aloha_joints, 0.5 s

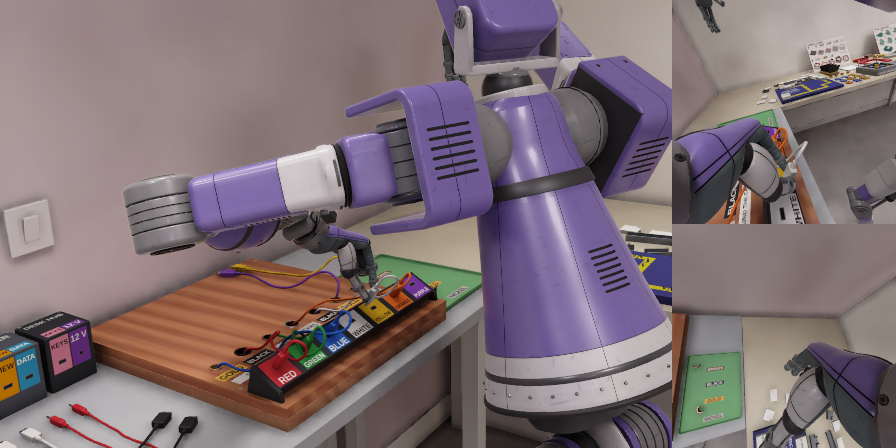R joints 135 27 -98 18 -87 105 -171, 561 -368 437, -44 18 -88, 83 -29 -47, 96, tips 15 -12 123, 21 106 124, 4 106 125, -13 107 122. L joints 91 66 -95 130 99 -40 -10, 292 81 128, -32 -19 -93, -39 92 -6, 5, tips 16 -32 124, 16 -59 126, 7 -45 63, -10 -43 56. Torso joints 490. Base. Camera -771 824 645, 80 -52 -29, -55 -83 -5
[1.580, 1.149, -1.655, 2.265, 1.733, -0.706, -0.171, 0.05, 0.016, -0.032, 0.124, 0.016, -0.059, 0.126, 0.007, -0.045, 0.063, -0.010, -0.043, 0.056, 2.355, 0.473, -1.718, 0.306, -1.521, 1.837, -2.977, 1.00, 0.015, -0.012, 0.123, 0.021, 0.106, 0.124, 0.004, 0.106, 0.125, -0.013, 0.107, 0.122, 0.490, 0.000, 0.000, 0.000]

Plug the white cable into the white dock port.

[1.525, 1.210, -1.650, 2.220, 1.808, -0.707, -0.335, 0.00, 0.017, -0.047, 0.120, 0.018, -0.045, 0.120, 0.007, -0.045, 0.063, -0.010, -0.043, 0.055, 2.354, 0.469, -1.718, 0.298, -1.521, 1.837, -2.982, 1.00, 0.015, -0.012, 0.123, 0.021, 0.106, 0.124, 0.004, 0.106, 0.125, -0.013, 0.107, 0.122, 0.490, 0.000, 0.000, 0.000]
